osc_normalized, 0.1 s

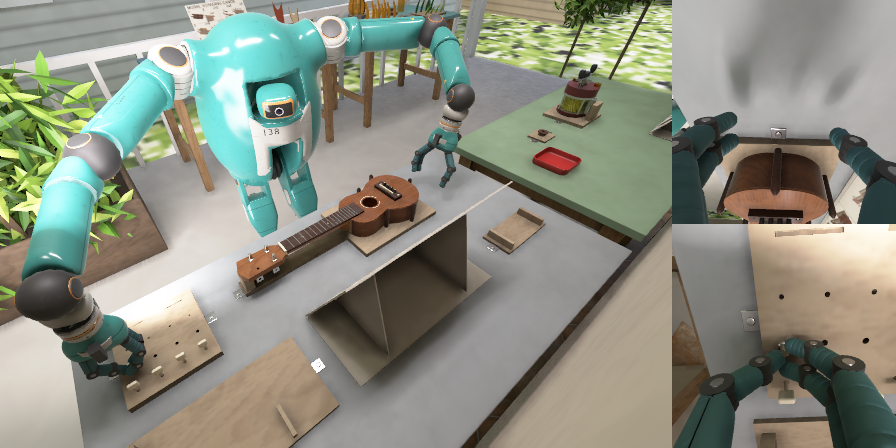R 541 -555 35, 0 0 -100, -8 100 0, 0, tips 0 -8 144, 12 9 147, -12 2 143. L 427 344 56, 1 -28 -96, 100 5 -1, 89, tips 0 54 145, 12 -53 147, -12 -53 147. Base. Camera 995 -347 646, -63 38 -68, 54 84 -3

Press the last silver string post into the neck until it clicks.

[0.000, 0.000, 0.022, 0.000, 0.000, 0.000, 1.00, 0.000, 0.000, 0.000, 0.000, 0.000, 0.000, 0.000, 0.000, 0.000, 0.000, 0.000, 0.000, 0.000, 0.000, 0.000, -0.42, 0.000, 0.000, 0.000, 0.000, 0.000, 0.000, 0.000, 0.000, 0.000, 0.000, 0.000, 0.000]
